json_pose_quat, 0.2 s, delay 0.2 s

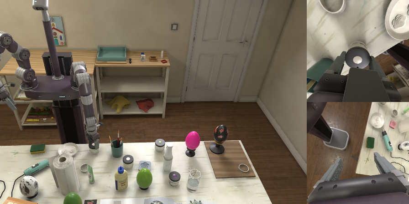R 280 -232 298, 11 41 -91, 87 40 28, 94. L 443 314 73, 0 0 -100, -76 -65 0, 72. Base. Camera 1731 582 1407, -80 9 -59, 7 100 5
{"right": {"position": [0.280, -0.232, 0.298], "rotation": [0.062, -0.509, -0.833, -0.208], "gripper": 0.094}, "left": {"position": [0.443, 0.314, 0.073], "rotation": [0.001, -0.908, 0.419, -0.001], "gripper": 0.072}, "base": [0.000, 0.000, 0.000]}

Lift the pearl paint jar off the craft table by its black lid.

{"right": {"position": [0.276, -0.262, 0.313], "rotation": [-0.032, -0.421, -0.905, 0.053]}, "left": {"position": [0.441, 0.311, 0.096], "rotation": [0.000, -0.899, 0.439, -0.005], "gripper": 0.062}}
